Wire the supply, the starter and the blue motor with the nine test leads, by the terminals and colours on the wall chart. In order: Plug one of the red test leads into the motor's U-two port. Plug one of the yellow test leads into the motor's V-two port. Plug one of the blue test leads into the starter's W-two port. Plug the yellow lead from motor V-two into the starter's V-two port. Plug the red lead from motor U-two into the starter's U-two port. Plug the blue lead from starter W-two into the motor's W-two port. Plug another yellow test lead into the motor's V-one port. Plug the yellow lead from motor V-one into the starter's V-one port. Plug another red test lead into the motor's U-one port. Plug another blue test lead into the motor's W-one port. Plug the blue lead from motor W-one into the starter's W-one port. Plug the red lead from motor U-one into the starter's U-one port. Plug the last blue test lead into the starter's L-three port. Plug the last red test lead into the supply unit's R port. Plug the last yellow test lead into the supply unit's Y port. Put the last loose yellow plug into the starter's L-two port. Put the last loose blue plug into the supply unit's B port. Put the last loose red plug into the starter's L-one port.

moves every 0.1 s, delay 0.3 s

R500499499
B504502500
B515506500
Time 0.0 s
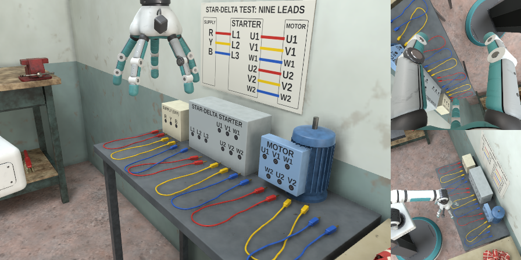C521 R480535420500600500426500568158t500410647i585472647m553573647r447573647l415472647e396438375

B527511500
B533513500
B530512500
B518508500
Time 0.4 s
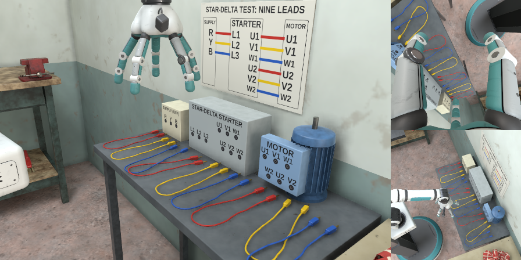C521 R481534423500600500426500568158t500410647i585472647m553573647r447573647l415472647e396438377

hold
hold
hold
hold
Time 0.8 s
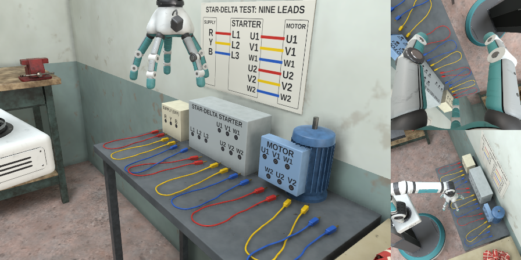C521 R486535436500600499426500568158t500410647i585472647m553573647r447573647l415472647e401438389

hold
hold
hold
hold
